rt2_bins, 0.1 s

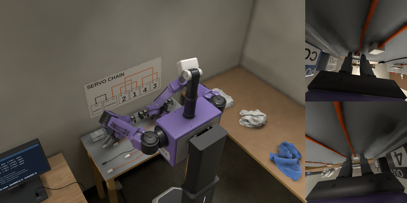R 474 -226 20, -3 -76 -64, 100 -3 0, 26. L 495 316 21, 3 77 -64, -100 4 0, 26. Base. Camera -698 775 1550, 60 -43 -67, -58 -81 0

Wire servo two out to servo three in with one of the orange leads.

0 128 128 128 128 128 128 185 128 128 128 128 128 128 185 128 128 128
